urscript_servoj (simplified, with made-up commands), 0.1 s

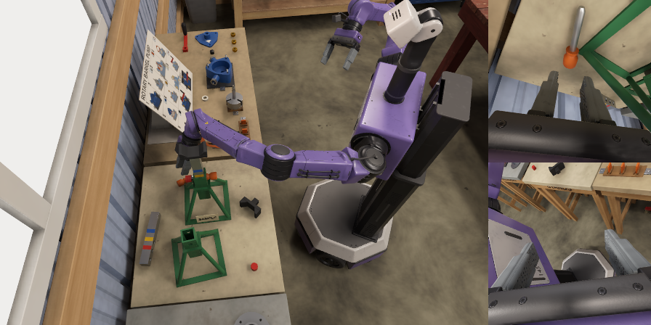R joints 144 91 80 143 122 80 -17, 277 -131 286, 12 77 -63, 85 -41 -33, 94. L joints 108 34 59 58 -68 -98 110, 677 408 84, 17 48 -86, -85 52 12, 33. Torso joints 605. Base. Camera 174 907 1114, 24 -50 -83, -92 -40 -3
right: servoj([2.5179, 1.5896, 1.3987, 2.4966, 2.1253, 1.3889, -0.2985])
right: rq_move(0)
left: servoj([1.8822, 0.5906, 1.0306, 1.0137, -1.1813, -1.7081, 1.9133])
left: rq_move(166)
set_torso([0.605])
set_base([0.000, 0.000, 0.0000])

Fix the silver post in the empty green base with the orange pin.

right: servoj([2.5175, 1.5878, 1.3984, 2.4959, 2.1253, 1.3877, -0.2978])
left: servoj([1.8348, 0.5864, 1.0206, 0.9667, -1.2130, -1.6420, 1.8678])
set_base([0.000, 0.000, 0.0001])
